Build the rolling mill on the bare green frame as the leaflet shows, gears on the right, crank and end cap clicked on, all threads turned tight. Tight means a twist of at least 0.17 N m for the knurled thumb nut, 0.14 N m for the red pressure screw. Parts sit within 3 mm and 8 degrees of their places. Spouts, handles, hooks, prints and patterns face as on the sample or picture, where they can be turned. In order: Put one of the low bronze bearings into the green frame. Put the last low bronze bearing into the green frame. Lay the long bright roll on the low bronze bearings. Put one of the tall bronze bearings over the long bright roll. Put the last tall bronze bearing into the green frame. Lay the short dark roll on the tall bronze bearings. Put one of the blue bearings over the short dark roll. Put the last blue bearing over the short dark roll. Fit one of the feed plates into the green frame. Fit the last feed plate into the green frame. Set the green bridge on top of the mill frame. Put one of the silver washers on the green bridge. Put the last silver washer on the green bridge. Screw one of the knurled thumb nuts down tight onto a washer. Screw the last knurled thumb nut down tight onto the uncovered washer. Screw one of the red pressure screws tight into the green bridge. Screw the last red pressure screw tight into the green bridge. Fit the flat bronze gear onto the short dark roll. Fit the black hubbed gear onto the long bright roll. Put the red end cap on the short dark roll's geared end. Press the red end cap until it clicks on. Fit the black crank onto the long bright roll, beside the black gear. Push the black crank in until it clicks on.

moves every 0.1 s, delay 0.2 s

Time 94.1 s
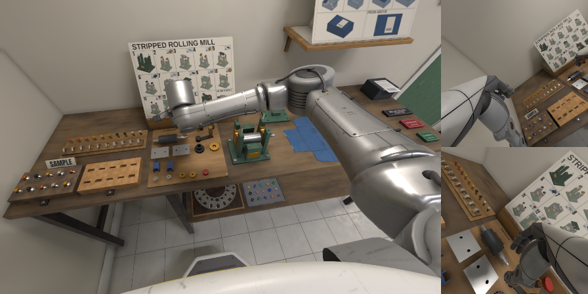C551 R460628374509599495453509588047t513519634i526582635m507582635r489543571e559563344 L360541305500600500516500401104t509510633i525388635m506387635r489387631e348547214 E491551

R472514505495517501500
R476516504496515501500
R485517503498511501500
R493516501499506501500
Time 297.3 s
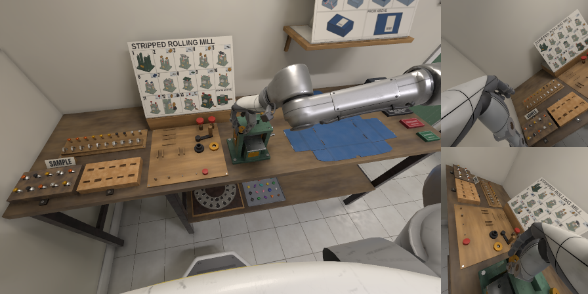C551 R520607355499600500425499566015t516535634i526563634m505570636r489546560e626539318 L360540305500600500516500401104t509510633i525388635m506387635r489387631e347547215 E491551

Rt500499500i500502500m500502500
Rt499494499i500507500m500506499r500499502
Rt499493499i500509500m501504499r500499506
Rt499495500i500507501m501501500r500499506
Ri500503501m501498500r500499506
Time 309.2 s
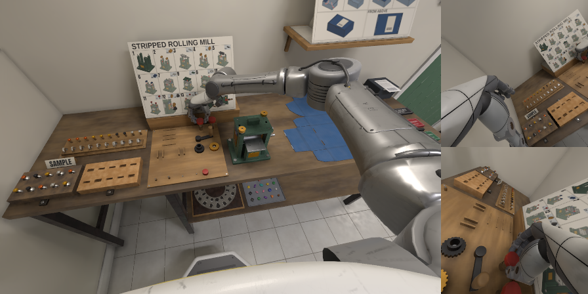C551 R479637397500600500402500518027t515529634i526572635m507571635r489545563e571559344 L360540304500600500516500401104t509510633i525388635m506387635r489387631e348548215 E491551

Rt501514497r500502499
Rt501514496
Rt501514496
R501494499t501514496
R501487499t501514497
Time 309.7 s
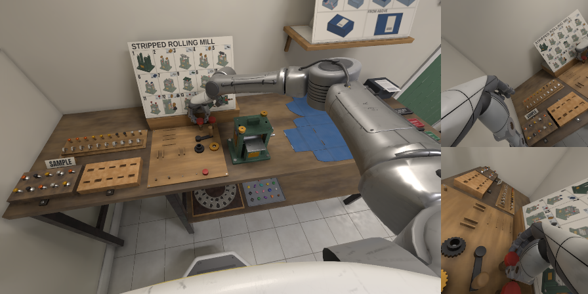C551 R479636397500600500402500518027t515529634i526572635m507572635r489547560e571559344 L360540304500600500516500401104t509510633i525388635m506387635r489387631e348548215 E491551

R502480499t501514497
R502476498500499500500t501514497
R508475495500496500500t501514496e505486501
R517475492500490500500t501514496
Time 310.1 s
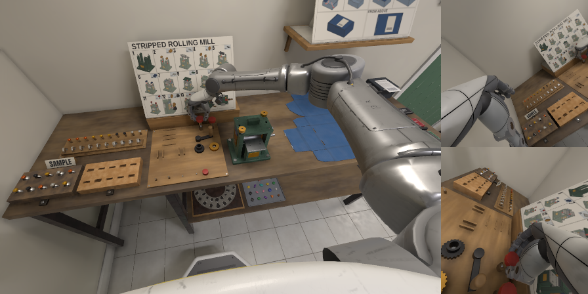C551 R479632397500600500402500518027t515529634i526572635m507572635r489547560e572557344 L360540304500600500516500401104t509510633i525388635m506387635r489387631e348548215 E491551

R526475488500485500500t501514496
R531476486499482500500t500514497
R533476485499480500500t500514497
R533475486499480500500t500514497
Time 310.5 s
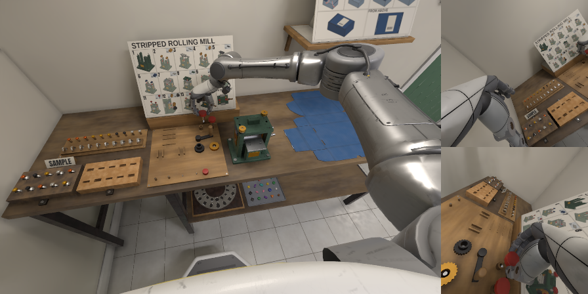C551 R484622395500600501400500506027t515529634i526572635m507572635r489547560e578551343 L360540304500600500516500401104t509510633i525388635m506387635r489387631e348547215 E491551

R532474486499480500500t500514496
R533475485499480500500t500514496e515492496
R533475485499481500500t500514496e513490497
R533475485499481499500t500514497e512489495
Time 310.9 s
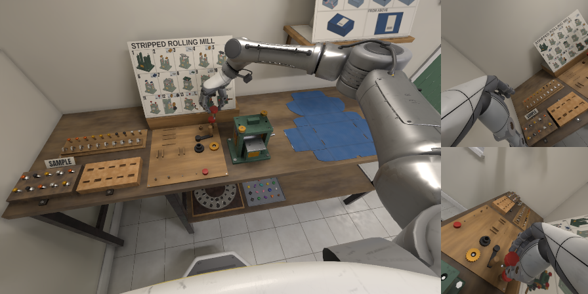C551 R495614390500600501402500482027t515529634i526572635m507572635r489547560e587549341 L360540304500600500516500401104t509510633i525388635m506387635r489387631e348547215 E491551

R533475486499480499500t500514497
R533475486499480500500t500514497
R533475486499480500500t500514496
R533475485499480499500t500514496i499493499
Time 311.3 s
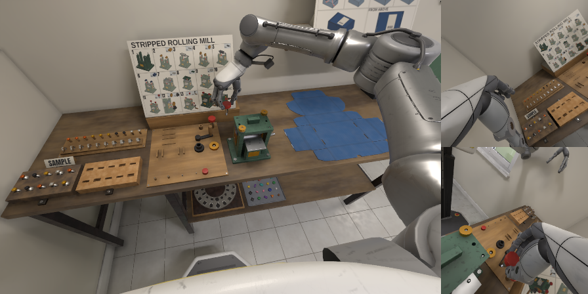C551 R510602384500600501412500453027t515529634i526572635m507572635r489547560e594544339 L360539304500600500516500401104t509510633i525388635m506387635r489387631e348547215 E491551

R533474485500480499500t500514496
R533475485499481500500t500514496e508487496
R533476486499481500500t500513497i499493498
R533477486499480499500t500513497
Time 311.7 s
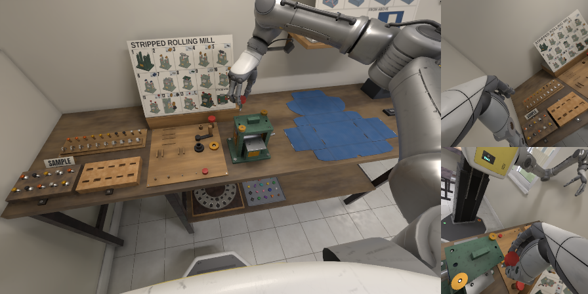C551 R522592378499600501428500431027t515529634i526572636m507572635r489547560e599540336 L360539304500600500516500401104t509510633i525388635m506387635r489387631e348547215 E491551

R533483485500480499500t500514497
R533491486500481499500t500514496
R530506487499483499500t500514496
R524523490499486499500t500514496
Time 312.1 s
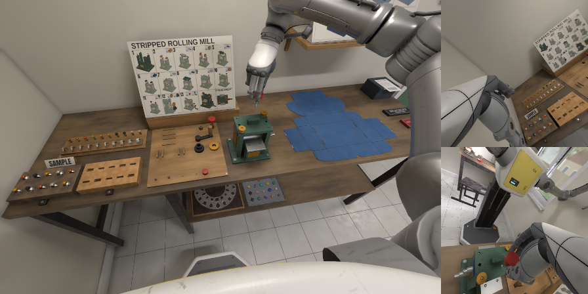C551 R535584373499600501449501414027t515529634i526571635m507571635r489547560e604536333 L360540304500600500516500401104t509510633i525388635m506387635r489387631e347547215 E491551

R515531493499491500500t500514496e504513499
R508527496499495500500t500514496
R503516498t500514496
Rt500514496
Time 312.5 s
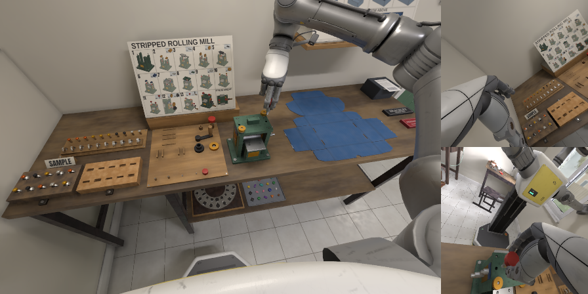C551 R545591369499600500467500406026t515529634i526572636m507572635r489547560e608540331 L360539305500600500516500401104t509510633i525388635m506387635r489387631e347547215 E491551

Rt500514497
Rt500514497
Rt500514497
R501500499t500514496
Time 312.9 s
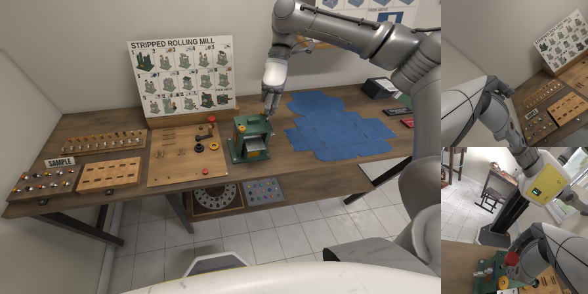C551 R545595369500600500468500405026t515529634i526572636m507572635r489547560e608541331 L360539304500600500516500401104t509510633i525388635m506387635r489387631e347547215 E491551

R501502500499500500500t500514496
R501504500498500499500t500514496
R501505500498500499500t500514496
R501506500498500500500t500514496
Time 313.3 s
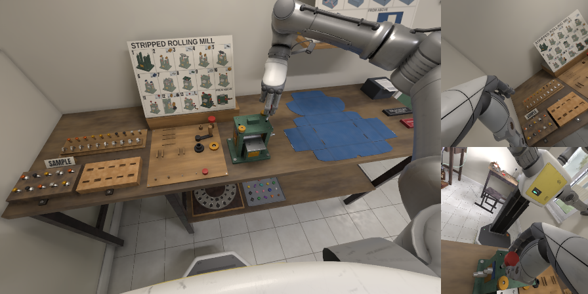C551 R545595369500600499468499405026t515529634i526572635m507572635r489547560e608542332 L360539305500600500516500401104t509510633i525388635m506387635r489387631e347547215 E491551

R501507499t500514496
R501507499t500514497
R501506499t500514497
R501504499t500514497
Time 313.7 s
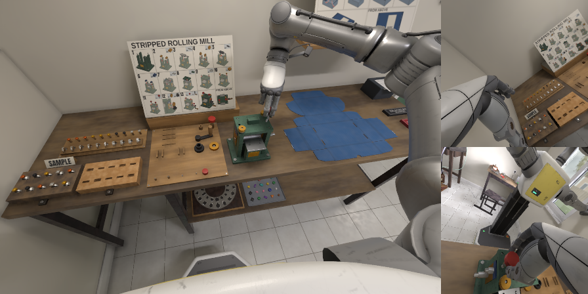C551 R545598369500600496468497405026t515529634i526572635m507572635r489547560e607543332 L360539305500600500516500401104t509510633i525388635m506387635r489387631e347547215 E491551

Rt500514496
Rt500514496
R501499499t500513496
Rt500513497
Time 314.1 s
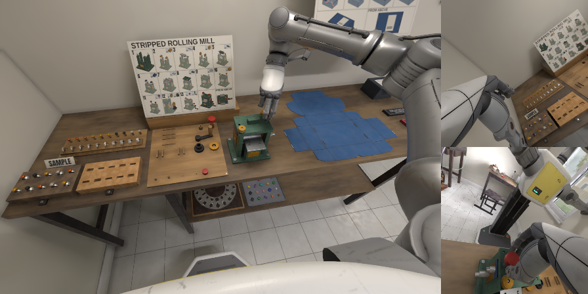C551 R545600369500600496468497405026t515529634i526572636m507572635r489547560e607545333 L360539305500600500516500401104t509510633i525388635m506387635r489387631e347547215 E491551

R501499499501504500500t501519494i498489497m499490496
R501499498503510500500t501521494m499489496
R501499497504524500500t501522494i498487497m499488496
R501499498503541500500t501522494m500489496e531494479
R501499498501552500500t501523493i499489497
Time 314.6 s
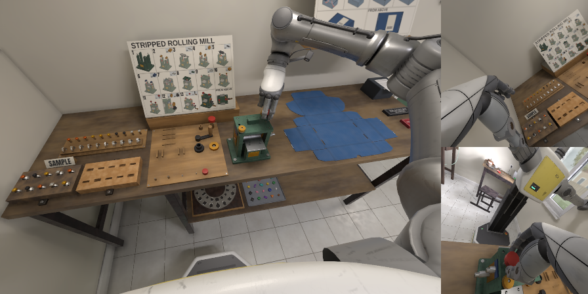C551 R545601369500600499460499409026t515529634i526571635m507571635r489547560e608544331 L360539305500600500516500401104t509510633i525388635m506387635r489387631e347547215 E491551

R501499499500556501500t501524493e538487468
R501499499500558501500t501524493
R502499499501558501500t501524493
R502499499501555501500t501524493
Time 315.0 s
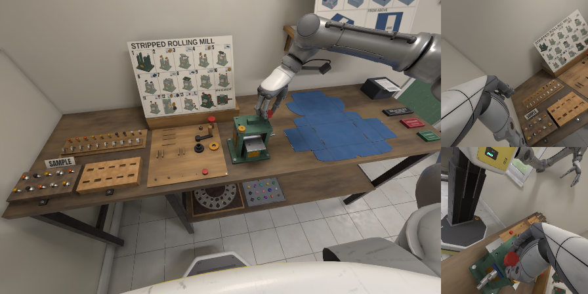C551 R545601369501600500409501458026t515528634i526570635m507570635r489547560e622541321 L360540305500600500516500401104t509510633i525388635m506387635r489387631e347547215 E491551

R502499499501551501500t501524493
R501499499501547501500t501523493
R501499499501545501500t501523493
R500499499501545500500t501523493
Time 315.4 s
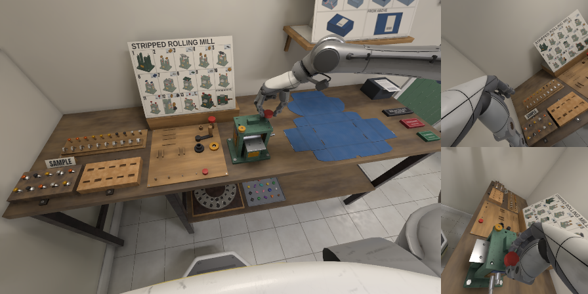C551 R545601369501600499405501532026t515529634i526571636m507571635r489547560e634535308 L360540305500600500516500401104t509510633i525388635m506387635r489387631e347547215 E491551

R500499499501548500500t501523493
R500499499501553500500t501523493i498489497
R500499499501557500500t501523493
R500499499501558500500t501523493
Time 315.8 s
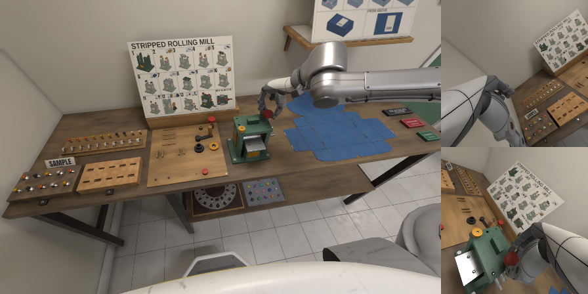C551 R545601369500600499444501583026t515529634i526571636m507571635r489547560e637536304 L360540305500600500516500401104t509510633i525388635m506387635r489387631e347547215 E491551

R500499500501558499500t501523493e465516541
R500499500501557499500t501523493
R500498500501545498500t501523493
R500498500500524498500t501523493
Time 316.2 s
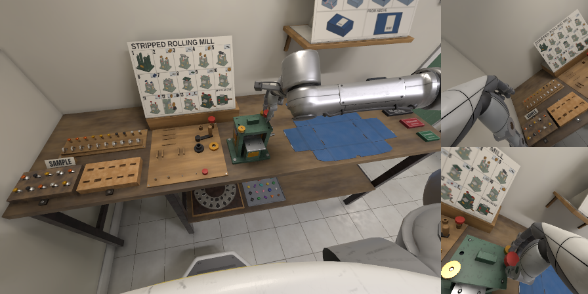C551 R545601369499600500521501598026t515529634i526571635m507571635r489547560e628544316 L360540305500600500516500401104t509510633i525388635m506387635r489387631e347547215 E491551

Rt501523492
Rt501523493
Rt501524492
R501499500500488500500t500512497i499494498m500495498e509495492
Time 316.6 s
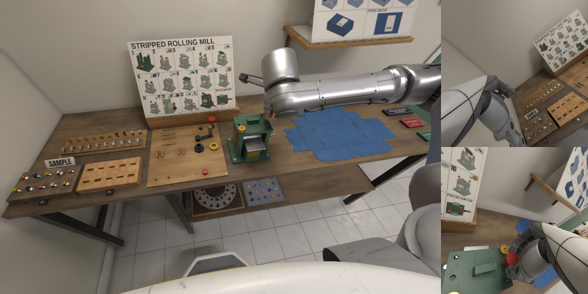C551 R545601369500600500550500587026t515529634i526571635m507571635r489547560e619546324 L360540305500600500516500401104t509510633i525388635m506387635r489387631e347547215 E491551

R500499500500467500500t500500501i500499500m500499500
R500499499500450500500t500499500i500501500m500501500
R501499499500442500500i500501500m500501500e536485461
R502499499500442500500i500501500m500501500
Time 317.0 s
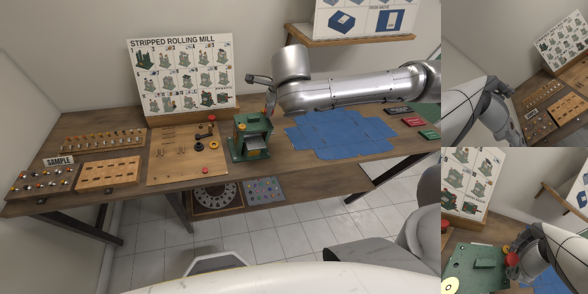C551 R545599369500600500524500597028t515527635i526571636m507571635r489547560e624543320 L360538305500600500516500401104t509510633i525388635m506387635r489387631e348545216 E491551

R502499499500442501500t500499500i500502500
R501500499500445501500t499496500i500505500m500505500
R501499500500449501500i500505500r500498505
R502499501500452501500t500499500
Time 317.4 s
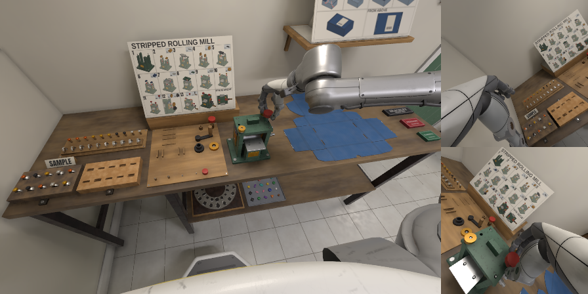C551 R545601369501600499446502584031t515526634i526573636m507574636r489547560e635538307 L360540305500600500516500401104t509510633i525388635m506387635r489387631e347547215 E491551

R502499500500454501500i499501500r500499506
R500499500500454501500r500499506e488508518
R499499499500451501500
R500499498499447501500r500499503
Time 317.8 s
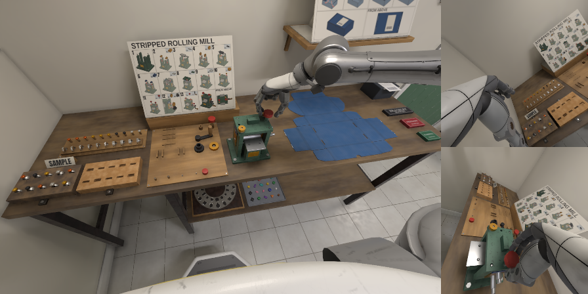C551 R545601369501600501405501532037t514524634i526578636m507578635r489545567e635533306 L360539305500600500516500401104t509510633i525388635m506387635r489387631e347547215 E491551

R500498498499444500500t501504500i500496500m500496500r500499502
R499499498499442499500t501506500i500494500m500495500
R499499498499441499500i500494500m500495500
R500499498498441499500t501505500i500494500m500495500e454512536
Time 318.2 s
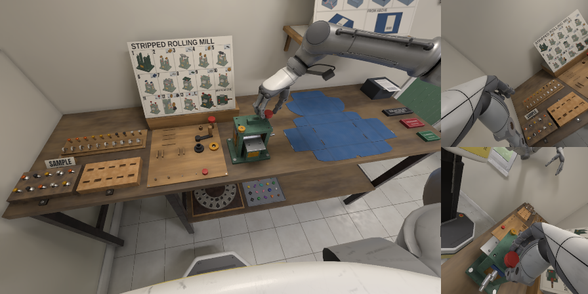C551 R545601369500600502408500460033t515526634i525575636m507575636r489543571e627541316 L360540305500600500516500401104t509510633i525388635m506387635r489387631e347547215 E491551

R500499498499441499500t500501500i500498500m500499500
R501499498499442498500t501510497i499495498m500496498r500500499e455493528
R501499499499466498500t502519495i499491497m499492497r500500497e470478516
R501499499499509499500t503525492i499489496m499490496
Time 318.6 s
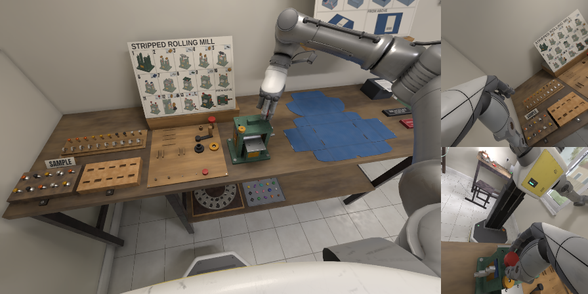C551 R545601369499600501466501406029t515527635i526572636m507572636r489543571e611546330 L360540305500600500516500401104t509510633i525388635m506387635r489387631e347548215 E491551

R501499498500542500500t502524493i498488497r500500497
R502499498500555500500t502524493i498487497r500500497
R502499498500558500500t502524493i498488497m500491497r500500497
R501499498500558501500t502524493r500500497e539487467
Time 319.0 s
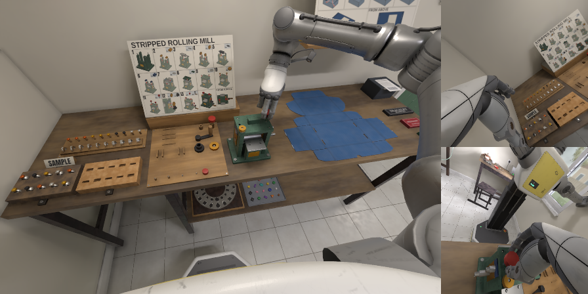C551 R545600369500600501450501413025t515529634i526571635m506570635r489543568e610540330 L360539304500600500516500401104t509510633i525388635m506387635r489387631e348547215 E491551

R501499498500557501500t502524492r500501497
R501499499500557501500t502524492r500501497
R501499499501555501500t502524492r500501497
R501499499501549501500t502524492e519481473
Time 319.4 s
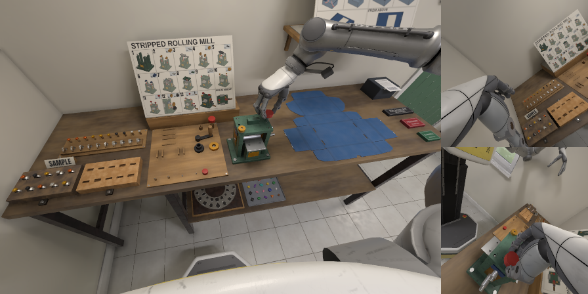C551 R545601369501600500403501476025t515529634i526571636m506570635r489544564e625535318 L360539305500600500516500401104t509510633i525388635m506387635r489387631e347547215 E491551

R501499499501545501500t502523492i497487496r500501498
R500499498501542501500t502523492r500502499
R500499498501542501500t502523492
R500499498501543500500t502524492i498487496
